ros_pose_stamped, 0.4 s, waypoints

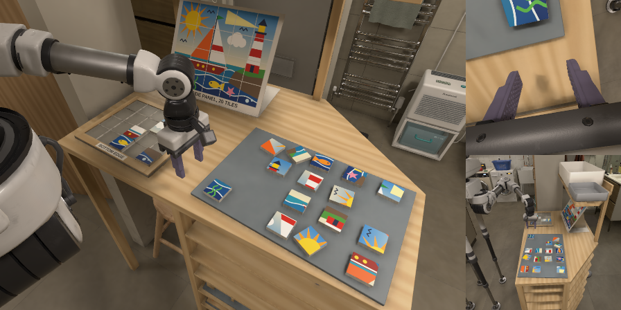R 575 56 61, 0 0 -100, -100 9 0, 54. Base. Camera 222 -266 539, 62 36 -69, 50 -87 -1
pose: {position: {x: 0.5749, y: 0.0559, z: 0.0615}, orientation: {x: -0.674, y: 0.739, z: -0.001, w: 0.001}}
gripper: {position: 0.0543}
base: {forward: 0.0000, left: 0.0000, turn_left: 0.000}

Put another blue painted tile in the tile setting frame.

pose: {position: {x: 0.5726, y: -0.0156, z: 0.0513}, orientation: {x: -0.662, y: 0.749, z: 0.001, w: -0.001}}
